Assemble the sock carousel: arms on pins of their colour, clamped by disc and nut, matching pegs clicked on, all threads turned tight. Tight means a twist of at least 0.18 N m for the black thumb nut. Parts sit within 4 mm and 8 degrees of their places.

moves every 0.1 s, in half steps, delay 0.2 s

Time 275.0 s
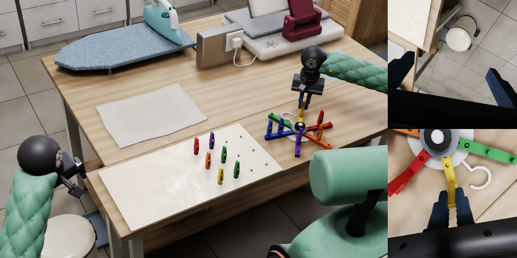C540 R601786629500600500403500523011e716743576 L420729465500591541424526440110e416757345

R502496498
hold
hold
hold
R502496498500500500511
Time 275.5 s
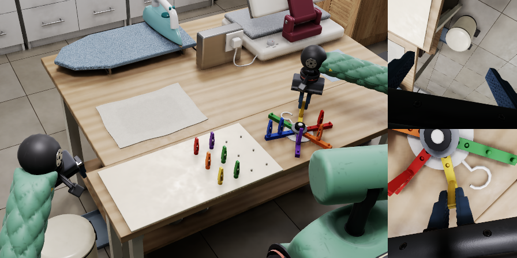C540 R601786629500600500403500523011e716743576 L420729466500591541424526440110e416757345

hold
hold
R502498500
R502496500
R502476500
R502450500500500500510e492482504
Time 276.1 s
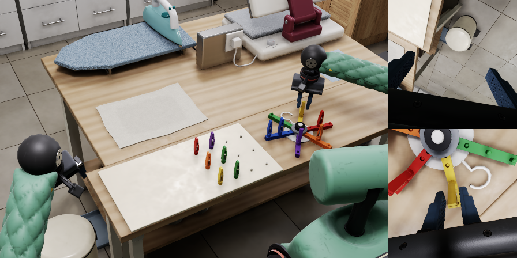C540 R601785629500600500403500523022e716743576 L420729466500591541424526440110e416757345

R502418498500502500500e486470507
R496400494500506500500e480462509
R465406479500514500500
R432426463500522500500
R410460452500524500500
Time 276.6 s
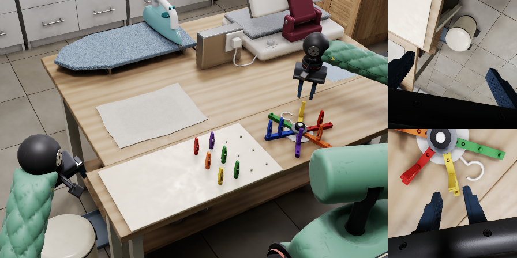C540 R600768628500600500404500526032e712735578 L420729466499591541424526440110e416757344

R400484446500526500500e425478535
R393496443500526500500
R397498442500526500500
R395498440500526502500
R395498442500526502500
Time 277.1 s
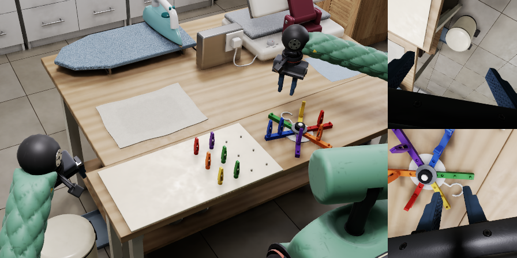C540 R575761615500600500412500547032e693730586 L420729466500591541424526440110e416757345

R393498441500526500500e401482528
R393500443500528500500e399480524
R395498442500528502500e397484520
R400500444500526502500e397488516
R397508442500526502500
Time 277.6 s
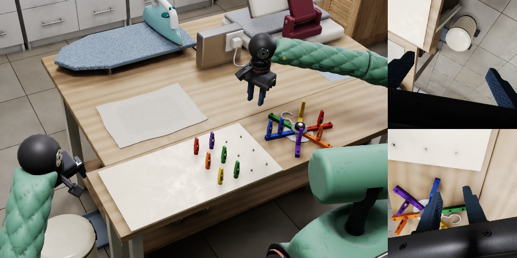C540 R547761600501600500426501567032e669725592 L420729466500591541424526440110e416757345

R400520444500526500500
R410542452500524500500
R426560459500524502500
R455562474500520502500
R481552485500514502500
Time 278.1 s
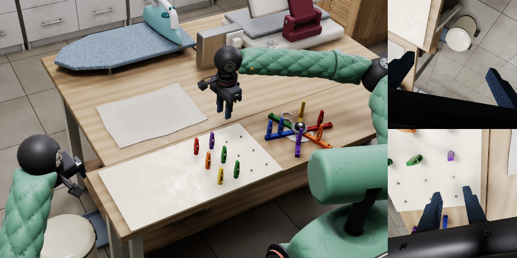C540 R521768586501600500444501583032e645726595 L420729466500591541424526440110e416757345

R498528496
R502508498500502500500
hold
hold
R502508498e492502500
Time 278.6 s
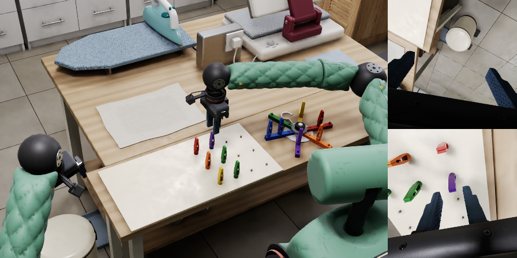C540 R516777583500600500451500587032e642729595 L421729466499591541424526440110e416757345

R502520498500498502500
R502532498
R504540500500498500488
R504536500
R502526500
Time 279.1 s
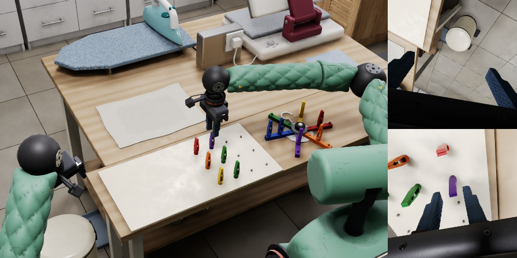C540 R516781583500600500451500587032e642730595 L420729466500591541424526440110e416757345

R502510498
R502502498
hold
R502496500500500500480
hold
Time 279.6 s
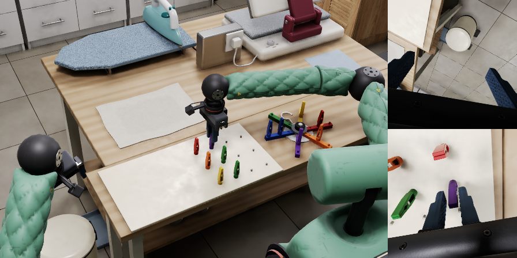C540 R516787583500600500450500587020e642734596 L420729466500591541424526440110e416757345

hold
hold
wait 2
R502476498
R510454498500496502500
R544446496500484502500
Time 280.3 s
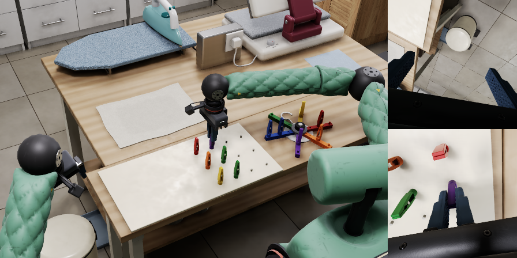C540 R516786583500600500450500587011e642733596 L420729466500591541424526440110e416757345

R582452494500472500500
R608466493500464500500
R616482491500462498500e600500490
R622492491500460498500e607508485
R620496491500460498500e607514481
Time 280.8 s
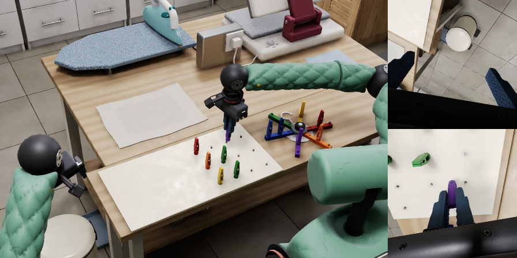C540 R536776582500600500431499572011e662730594 L421729466500591541424526440110e416757345

R622498491500462498500e609516475
R620498491500462500500e609518469
R620498491500462500500e611518463
R624500493500460498500e610520457
R620502493500462498500e608516451
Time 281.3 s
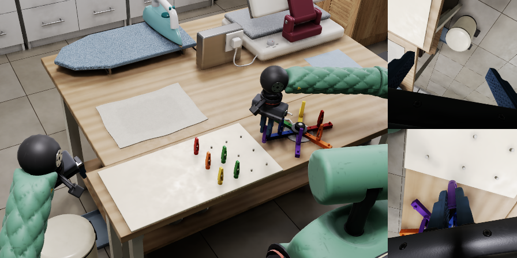C540 R567776580499600501410499543011e693734587 L420729466500591541424526440110e416757345

R610506493500464498500
R578514493500474500500
R548522496498484500500
R522516499
hold
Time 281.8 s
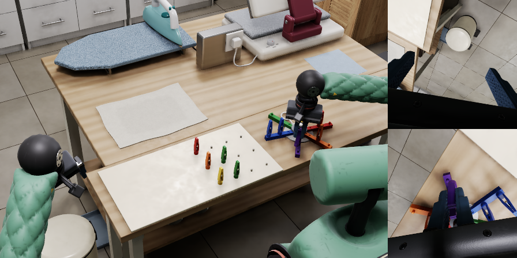C540 R590778579499600501402499518011e714737577 L421729465499591541424526440110e416757345

hold
hold
R504504498
R502512498
R502516498
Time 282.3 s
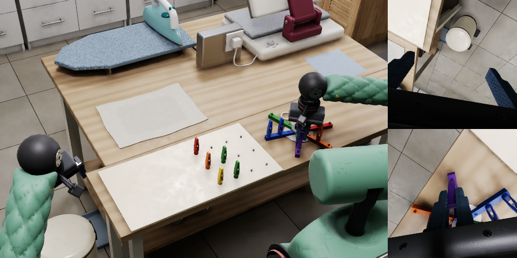C540 R592780579500600500401500517011e717739575 L420729466500591541424526440110e416757345

R502516500
R502514500
R502514500
R502522500
R502530500
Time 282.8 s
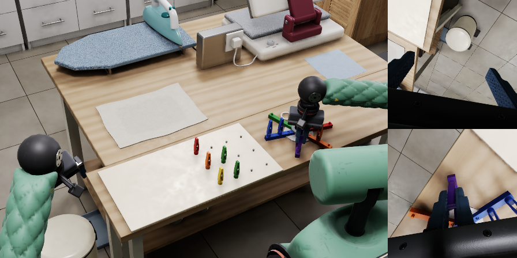C540 R592784579500600500401500517011e717741575 L420729466500591541424526440110e416757345

R502528500500500500500
R502520500
R502506500
R502498498
R502496498
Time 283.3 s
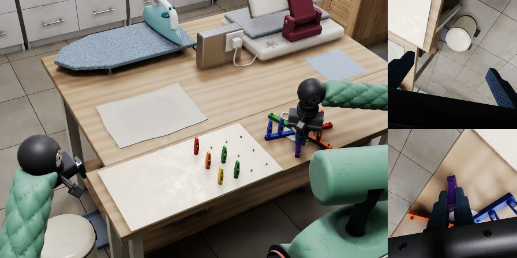C540 R592786579500600500401500517011e717742575 L420729466500591541424526440110e416757345

hold
hold
hold
hold
R502496500502500500511
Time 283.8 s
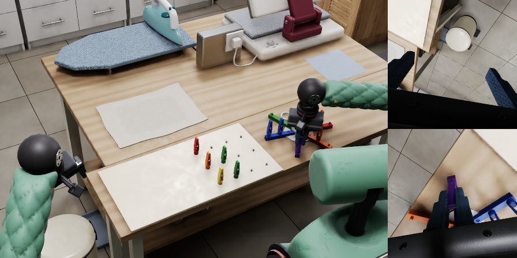C540 R591785579500600500401500517011e717742575 L420729466500591541424526440110e416757345

hold
hold
hold
R502490500
R502468500e496482502
R502438498500502500510
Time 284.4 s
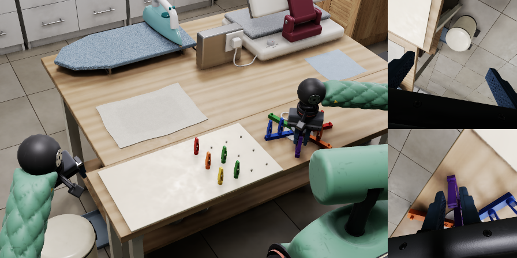C540 R591785579500600501401500517022e717741575 L420729466500591541424526440110e416757345

R498404498500508500500
R482392495500516500500
R441414487500526500500e431450535
R401444480500536500500
R379474477498542500500
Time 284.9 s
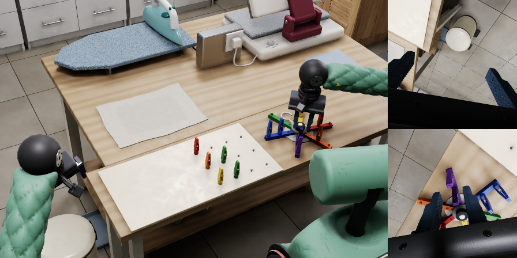C540 R588765578500600501403500525032e714734576 L420729465499591541424526440110e416757345

R377492477498542500500e370470550
R377498475500542502500e370470542
R377500473502542502500e367474536
R375508473500542502500e363482530
R381522475500542502500e371492524
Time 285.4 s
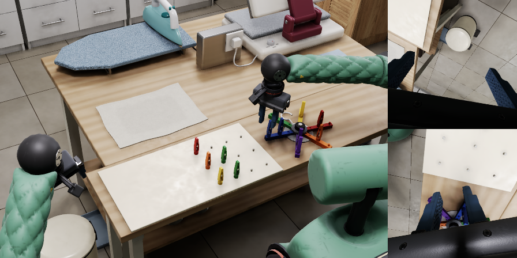C540 R553761571501600500421500562032e676721590 L420729466499591541424526440110e416757345

R389544479500542502500e381504519
R411562484500538502500
R447566488500530502500
R480554495500522502500
R498528498
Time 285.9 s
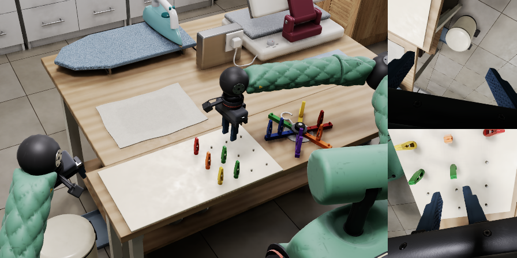C540 R528771566501600500445501584032e652721594 L420729466500591541424526440110e416757345

hold
hold
hold
R502508500
R502520500
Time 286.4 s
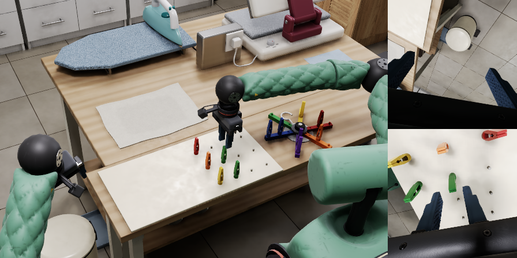C540 R526777566500600500451500587032e649724594 L420729466500591541424526440110e416757345

R504534498500498500500
R504540498500498500488
R502536498
R502526500
R502512500
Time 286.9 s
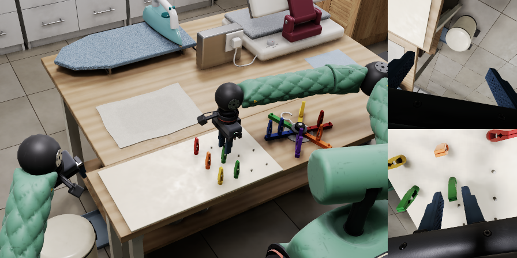C540 R526785566500600500450500587020e649728595 L420729466500591541424526440110e416757345

Re494500500
hold
R502496498500500500480
hold
hold
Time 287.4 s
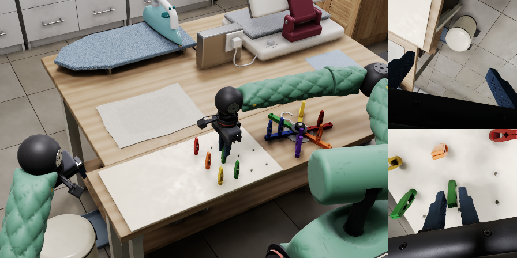C540 R526787566500600500451500587020e649729595 L420729466500591541424526440110e416757345

hold
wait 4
R502474500502502502500
R504444502502506502500
R517414511500520500500
R531398527498536500500
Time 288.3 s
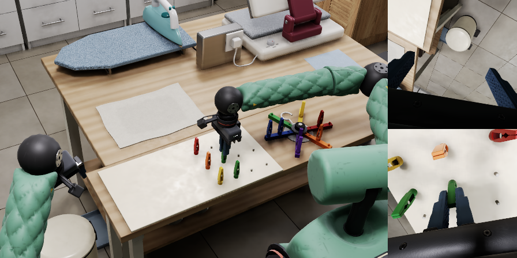C540 R526786566500600500451500587011e649728595 L420729466500591541424526440110e416757345

R554408550500544500500e551454486
R573430569500546500500
R586454584500548500500
R590478586500546500500
R594490590500546498500e581508484
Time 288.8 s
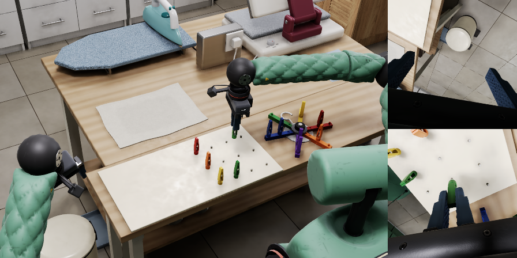C540 R536764576500600500480500598011e662718592 L420729466500591541424526440110e416757345

R592496588500546500500e573510483
R592498590502546500500e573510481
R592502588502546500500e565514481
R594508590500548500500e561518481
R590522586500546500500e553524484
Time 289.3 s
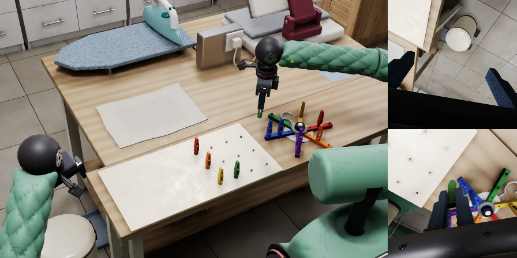C540 R561762602500600500526500597011e689720586 L420729466500591541424526440110e416757345

R579546575502544498500e545526486
R567568563502542498500e536532490
R540572536502532500500e520532497
R515560513500520500500
R504532502500510500500
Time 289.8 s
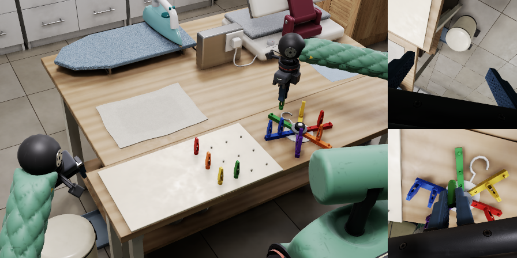C540 R580771621500600500559500580011e700725582 L420729466500591541424526440110e416757345

hold
R502498498
hold
hold
R504506498
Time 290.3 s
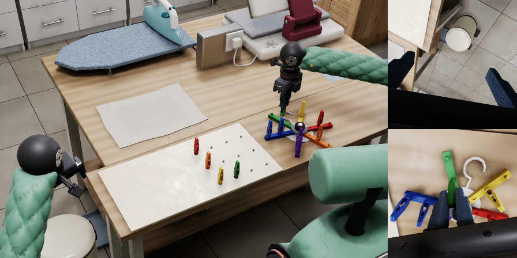C540 R582780623500600500567500574011e702729582 L420729466500591541424526440110e416757345

R504514498
R502516498
R502512500
R502512500
R502514500
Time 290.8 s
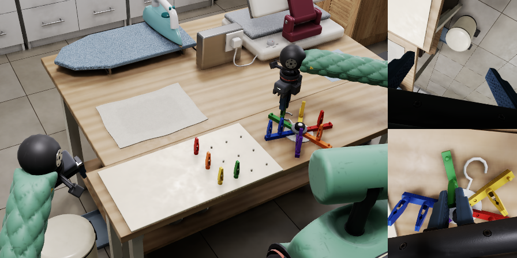C540 R582783623500600500567500574011e702730583 L420729466500591541424526440110e416757345

R502522500
R502530500
R502528500
R502520500
R502508500
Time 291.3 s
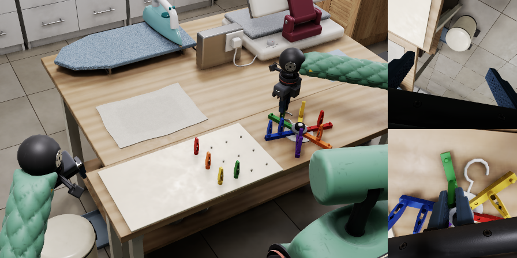C540 R582785623500600500567500574012e702731583 L420729465500591541424526440110e416757345

R502498500
R504496500
hold
hold
R502496496
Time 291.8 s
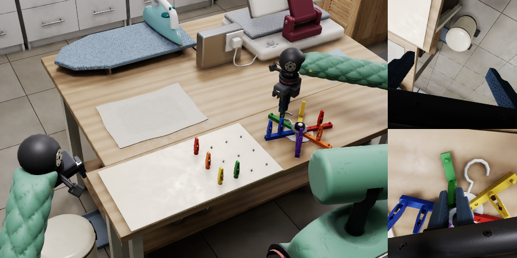C540 R582785623500600500567500574011e702732583 L420729466500591540424526440110e416757345

hold
hold
R502496500500500500511
hold
hold
hold
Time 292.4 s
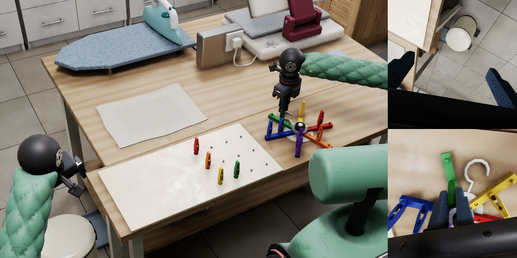C540 R582785623500600500567500574015e702732583 L420729466500591541424526440110e416757345

hold
R502482500
R502456498500500500510e492478500
R502422498500498500500
R502396496500492500500
R487400473500480500500
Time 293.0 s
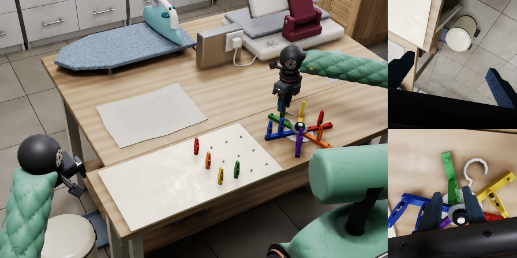C540 R582779623500600500567500575032e702727582 L420729466500591541424526440110e416757345

R465422441500466500500
R448458414500458500500e462476512
R440482403500456500500
R437496395500456500500
R435500391500456500500
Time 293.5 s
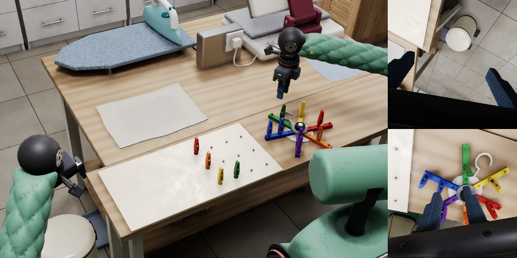C540 R575761612500600500549500587032e697721583 L420729466500591541424526440110e416757345

R435500393498456502500e439490521
R435498393498456500500
R433498391500456500500
R433500391500456500500
R435506393498456502500e415494520
